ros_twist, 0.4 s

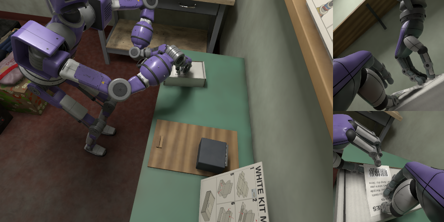R 571 151 845, -2 4 -100, 39 92 3, 15, tips 15 33 124, 21 62 126, 4 63 125, -13 63 122. L 520 219 861, 87 17 -47, -46 -9 -89, 25, tips 16 -22 125, 21 -63 125, 4 -62 125, -13 -63 121. Base. Camera 682 -712 1674, -11 57 -81, 96 26 5

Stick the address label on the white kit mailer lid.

right_twist: {linear: {x: 0.000, y: 0.000, z: 0.000}, angular: {x: 0.00, y: 0.00, z: 0.00}}
right_gripper: {position: 0.015}
right_thumb: {thumb_x: 0.000, thumb_y: 0.000, thumb_z: 0.000}
right_index: {index_x: 0.000, index_y: 0.000, index_z: 0.000}
right_middle: {middle_x: 0.000, middle_y: 0.000, middle_z: 0.000}
right_ring: {ring_x: 0.000, ring_y: 0.000, ring_z: 0.000}
left_twist: {linear: {x: -0.096, y: 0.014, z: 0.019}, angular: {x: 0.00, y: 0.00, z: 0.00}}
left_gripper: {position: 0.018}
left_thumb: {thumb_x: 0.001, thumb_y: -0.021, thumb_z: 0.000}
left_index: {index_x: 0.000, index_y: 0.000, index_z: 0.000}
left_middle: {middle_x: 0.000, middle_y: 0.000, middle_z: 0.000}
left_ring: {ring_x: 0.000, ring_y: 0.000, ring_z: 0.000}
cmd_vel: {linear: {x: 0.000, y: 0.000}, angular: {z: 0.000}}
